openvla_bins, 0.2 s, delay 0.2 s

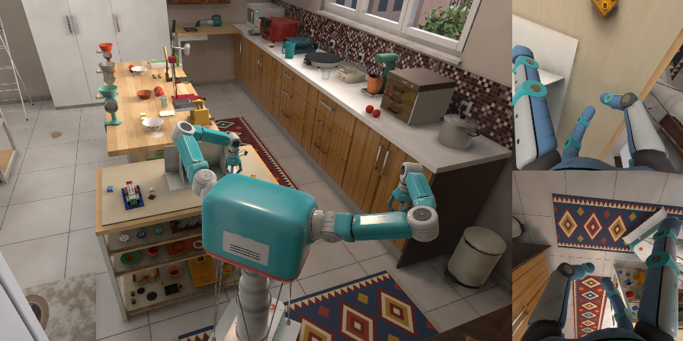R 622 177 1505, -3 82 57, -94 -21 25, 18, tips 0 -15 123, 95 0 110, 0 16 123, -96 0 108. L -128 19 1928, -4 82 56, 100 8 -5, 15, tips 0 14 123, 97 0 108, 0 -14 123, -96 0 108. Base. Camera 1202, 4 -83 -56

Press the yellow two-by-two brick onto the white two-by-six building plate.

128 128 128 128 128 128 39 128 128 128 128 128 128 128 128 128 128 128 128 156 123 150 128 130 129 31 128 128 128 128 128 128 128 128 128 128 128 128 128 128 128
